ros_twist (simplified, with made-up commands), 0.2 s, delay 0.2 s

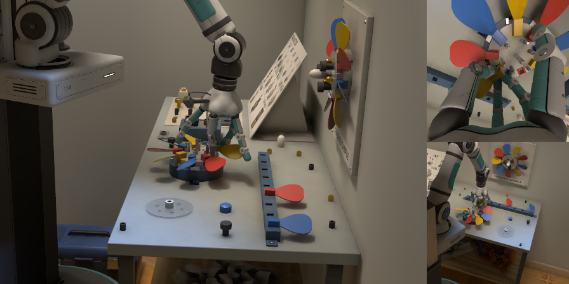R 505 105 82, -10 -3 -99, -7 100 -2, 12, tips 0 -15 146, 89 -29 145, 8 11 146, -9 11 146, -96 -32 143. Camera 1183 -1358 614, -40 86 -31, 90 43 3

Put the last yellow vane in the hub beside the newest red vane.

twist: {linear: {x: 0.000, y: -0.002, z: -0.015}, angular: {x: 0.00, y: 0.00, z: 0.00}}
gripper: {position: 0.000}
thumb: {thumb_x: 0.000, thumb_y: 0.000, thumb_z: 0.000}
index: {index_x: 0.000, index_y: 0.000, index_z: 0.000}
middle: {middle_x: 0.000, middle_y: 0.000, middle_z: 0.000}
ring: {ring_x: 0.000, ring_y: 0.000, ring_z: 0.000}
little: {little_x: 0.000, little_y: 0.000, little_z: 0.000}
